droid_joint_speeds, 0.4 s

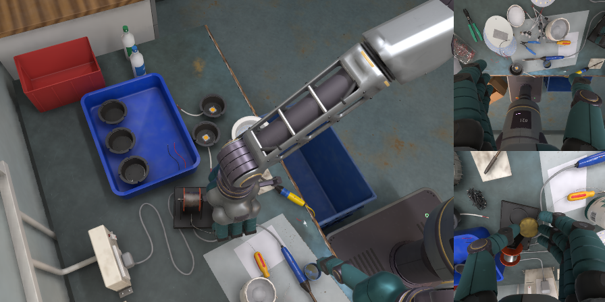R joints 17 48 1 82 -27 47 -78, 757 -416 863, 0 0 -100, 18 98 0, 46, tips 0 -39 232, 37 36 234, 0 36 234, -37 35 234. L joints -44 42 -27 95 -1 54 113, 650 -59 1068, 0 0 -100, 0 -100 0, 202, tips 0 120 232, 37 -117 234, 0 -117 234, -37 -117 234. Torso joints 111. Camera 950 -197 1867, -25 -35 -90, -90 42 8

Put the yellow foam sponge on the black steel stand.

[0.11, 0.07, -0.01, -0.03, -0.01, -0.06, -0.09, 0.78, 0.000, 0.000, 0.000, 0.000, 0.000, 0.000, 0.000, 0.000, 0.000, 0.000, 0.000, 0.000, 0.00, 0.00, 0.00, 0.00, 0.00, 0.00, 0.00, 0.00, 0.000, 0.000, 0.000, 0.000, 0.000, 0.000, 0.000, 0.000, 0.000, 0.000, 0.000, 0.000, 0.000]
